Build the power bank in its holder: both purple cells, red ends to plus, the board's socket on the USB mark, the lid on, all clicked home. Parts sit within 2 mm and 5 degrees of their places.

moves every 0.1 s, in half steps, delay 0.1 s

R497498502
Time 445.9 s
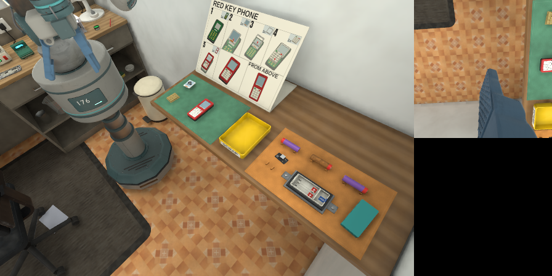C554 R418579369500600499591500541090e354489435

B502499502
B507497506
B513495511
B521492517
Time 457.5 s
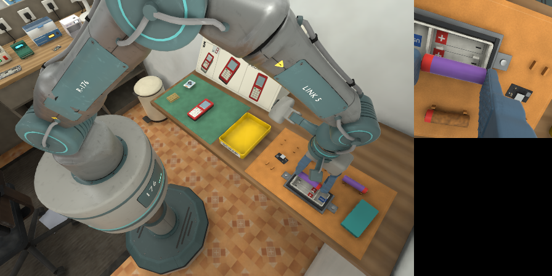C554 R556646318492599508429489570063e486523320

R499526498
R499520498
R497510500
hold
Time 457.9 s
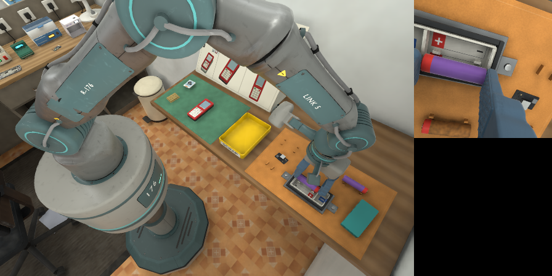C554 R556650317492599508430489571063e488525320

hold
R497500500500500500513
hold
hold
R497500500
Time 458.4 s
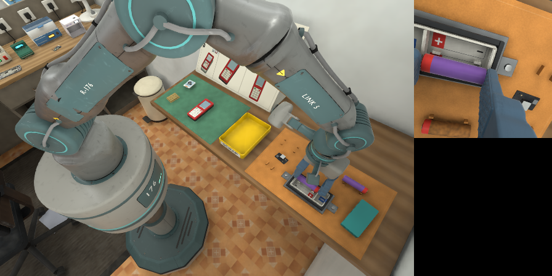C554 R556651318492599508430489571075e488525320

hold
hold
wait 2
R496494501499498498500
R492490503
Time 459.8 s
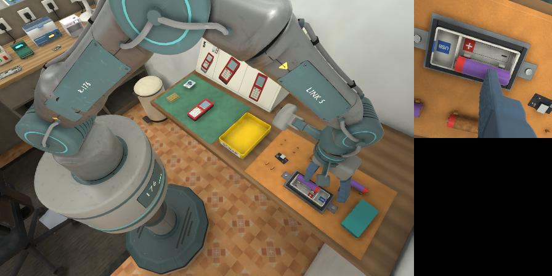C554 R562647311500600500429500570076e487524319

R500514497
R499510498
R499512498
R497512500
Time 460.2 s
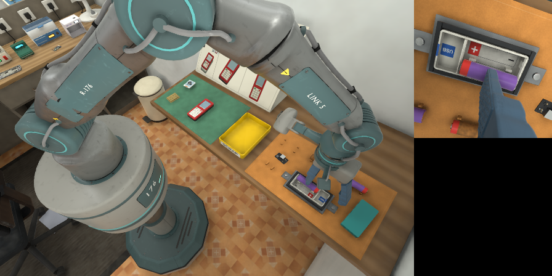C554 R562650311500600500429500570076e488526319

hold
hold
R500486500500500500503
R506468501500500500503
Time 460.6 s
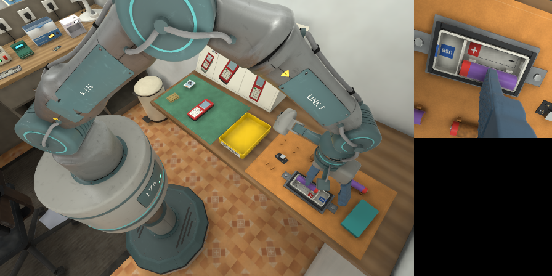C554 R562650311500600500429500570076e488526319

R537464507504500502503
R571474516507500507500
R598494520510500510500
R601504521510500510500
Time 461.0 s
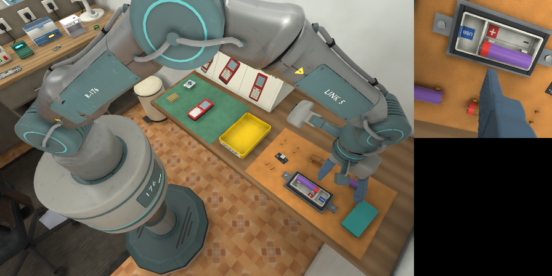C554 R575644313496600504429494570079e494535319

R576506517507500507500
R547502510
R522500506502500499500
R510498503
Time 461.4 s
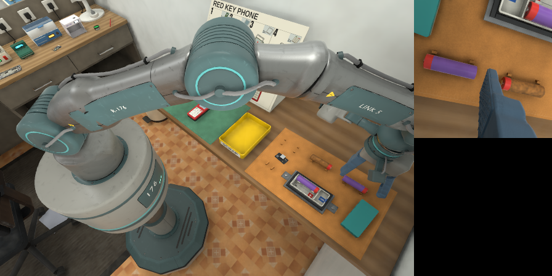C554 R587646316492599507429489570079e501551319

hold
R499498498500500500500
hold
hold
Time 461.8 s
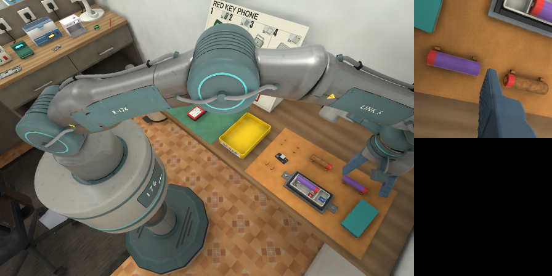C554 R587646316492599508429489570079e502553319

R497498500
R496504498
R493514497
R492522496502498499500
R493522497
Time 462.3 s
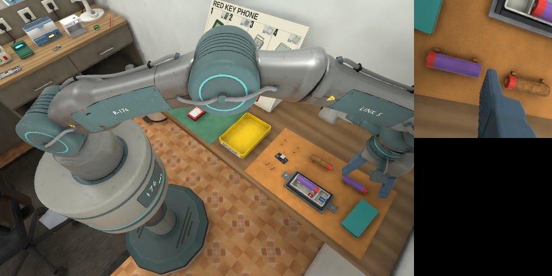C554 R587648315492599508429489570079e502553319

R496522498
R497520500
R497514500
hold
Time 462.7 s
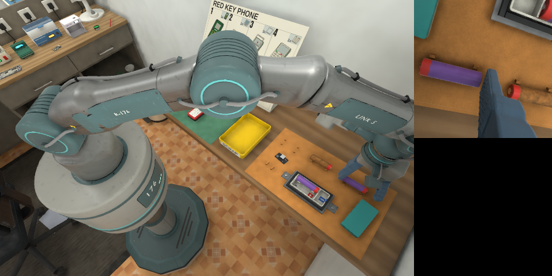C554 R587653315492599508429489569079e503556319

hold
hold
R497498500500500500471
hold
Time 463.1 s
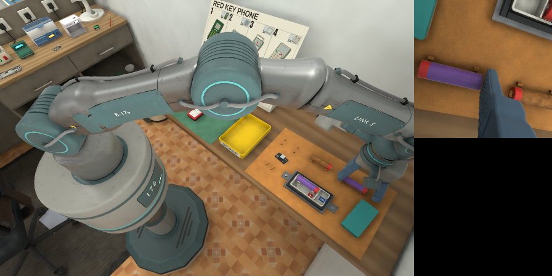C554 R587653315492599508429489569079e503556319

hold
hold
hold
hold
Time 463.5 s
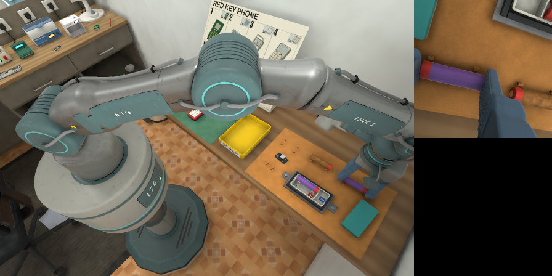C554 R587653315492599508429489569063e503556319

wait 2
R497480500
R494462499
R479442498
R458438496
R428452493
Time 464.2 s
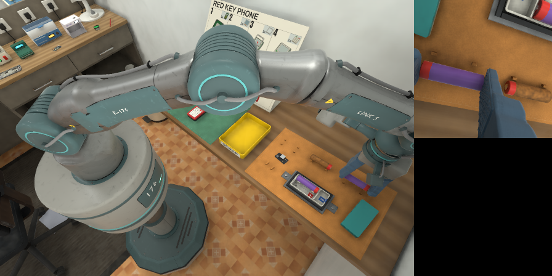C554 R585646315493599508428489569063e499546319

R404478490
R391496490
R393498491
R398500492500502503500
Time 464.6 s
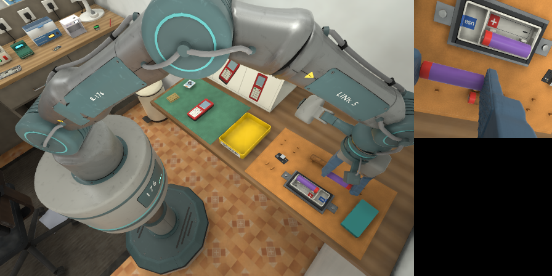C554 R566642313493599508428490569063e488526318

R410504491
R438512493
R468518496
R488514501
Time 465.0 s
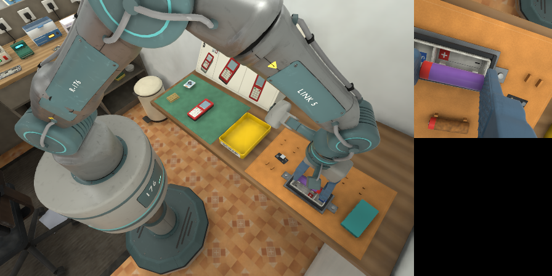C554 R551644312493599508429489570063e483520317

R496506501
R497500500
hold
hold
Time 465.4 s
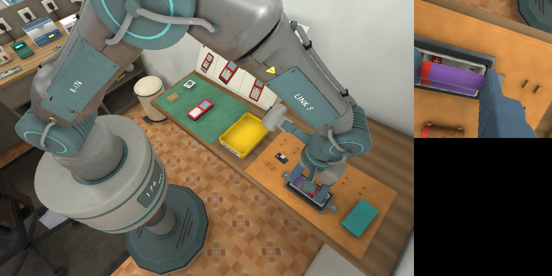C554 R550646312492599508429489570063e484520317

hold
R497508500
R497518500
R497524500
R500518500
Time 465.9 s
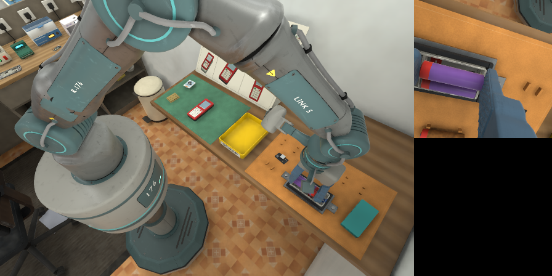C554 R550649312492599508429489570063e485522317

R500510500
hold
hold
R497498500500500500500
